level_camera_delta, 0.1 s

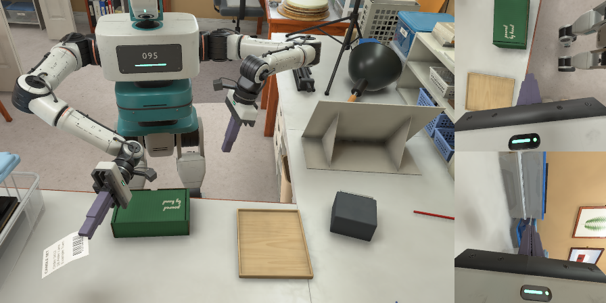R -294 668 531, -20 10 -97, -20 -98 -6, 0. L 23 676 869, -25 96 -8, -30 0 96, 0. Base. Camera 871, 2 62 78, 100 -4 0

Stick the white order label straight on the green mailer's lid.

R505501530500483501501 L500500500500500500500 B500500500
